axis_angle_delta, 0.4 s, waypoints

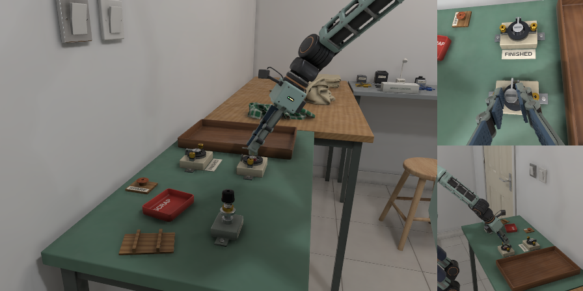R 492 -315 83, 46 23 -86, 44 -90 -1, 24. Camera 208 522 388, 40 -85 -34, -90 -43 1

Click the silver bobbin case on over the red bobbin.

position: 0.3 -0.5 -0.8; rotation: 0.00 0.00 1.00 1.5; gripper: 0.0
